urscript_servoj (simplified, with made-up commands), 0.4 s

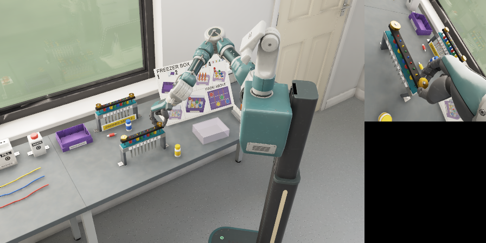R joints 109 57 -124 132 47 -70 97, 469 -169 151, -1 0 -100, 98 -20 -1, 19, tips 15 29 124, 24 63 125, 6 63 125, -10 40 64, -21 39 58. Torso joints 703. Base. Camera 158 1112 1163, 13 -79 -61, -99 -16 1
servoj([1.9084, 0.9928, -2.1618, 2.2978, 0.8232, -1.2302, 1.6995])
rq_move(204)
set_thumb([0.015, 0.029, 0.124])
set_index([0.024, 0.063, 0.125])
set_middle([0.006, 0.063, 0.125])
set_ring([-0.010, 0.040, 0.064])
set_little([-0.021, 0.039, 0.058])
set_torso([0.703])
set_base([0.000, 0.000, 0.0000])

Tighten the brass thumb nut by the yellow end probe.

servoj([1.8754, 0.9284, -2.1214, 2.2833, 0.8595, -1.3755, 1.8926])
rq_move(247)
set_thumb([0.019, 0.065, 0.107])
set_index([0.020, 0.044, 0.118])
set_middle([0.005, 0.045, 0.117])
set_ring([-0.010, 0.040, 0.061])
set_little([-0.020, 0.040, 0.055])
set_base([0.000, 0.000, 0.0002])
